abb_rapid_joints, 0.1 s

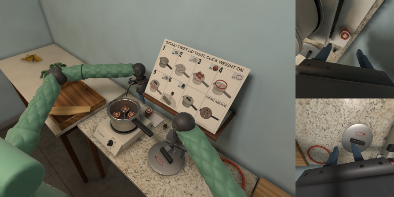R joints 103 60 -79 123 -73 104 -124, 601 -264 996, 0 0 -100, -18 98 0, 40. L joints 104 40 -95 92 109 -78 -28, 852 130 941, 5 -30 -95, 98 18 0, 78. Torso joints 451. Camera 173 -434 1716, 58 48 -66, 64 -76 1
T_ROB_R: MoveAbsJ [102.6,59.5,-78.9,123.4,-72.9,104.3,-123.7], vmax, fine, tool0;
T_ROB_R: g_MoveTo 40.0;
T_ROB_L: MoveAbsJ [104.1,40.0,-94.6,92.1,108.8,-78.2,-28.3], vmax, fine, tool0;
T_ROB_L: g_MoveTo 78.4;
Set_torso [451.4];

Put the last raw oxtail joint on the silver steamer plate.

T_ROB_R: MoveAbsJ [102.7,59.5,-78.9,123.4,-72.8,104.4,-123.7], vmax, fine, tool0;
T_ROB_L: MoveAbsJ [101.6,40.9,-96.0,93.7,106.6,-74.8,-28.4], vmax, fine, tool0;
